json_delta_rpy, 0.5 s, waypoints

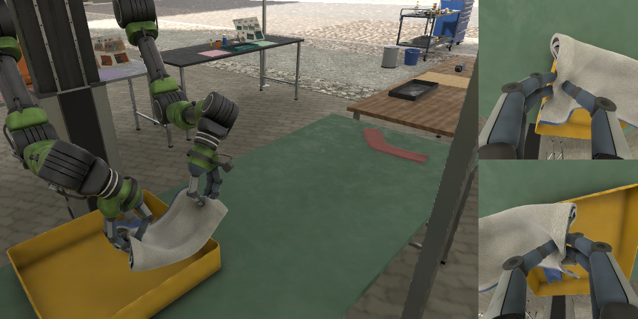R 677 -179 197, 1 7 -100, -12 -99 -7, 1, tips 0 -9 142, 12 8 144, -12 10 144. L 668 29 197, 2 -7 -100, 22 -97 7, 8, tips 0 13 142, 12 -12 144, -12 -13 145. Base. Camera 1277 -403 705, -65 60 -47, 69 73 -3

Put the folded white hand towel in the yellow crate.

{"right": {"position": {"x": 1.0, "y": 0.4, "z": -0.6}, "rotation": {"roll": -0.1, "pitch": 0.1, "yaw": 0.0}, "grip": 0.00, "thumb": {"thumb_x": 0.0, "thumb_y": 14.8, "thumb_z": -7.2}, "index": {"index_x": 0.0, "index_y": -12.0, "index_z": -5.2}, "middle": {"middle_x": 0.0, "middle_y": -12.0, "middle_z": -5.2}}, "left": {"position": {"x": 1.0, "y": 0.4, "z": -0.6}, "rotation": {"roll": -0.2, "pitch": 0.1, "yaw": 0.1}, "grip": 0.00, "thumb": {"thumb_x": 0.0, "thumb_y": -16.9, "thumb_z": -8.0}, "index": {"index_x": 0.0, "index_y": 12.5, "index_z": -5.1}, "middle": {"middle_x": 0.0, "middle_y": 13.6, "middle_z": -5.5}}, "base": {"forward": -36.4, "left": -90.5, "turn_left": 0.0}}
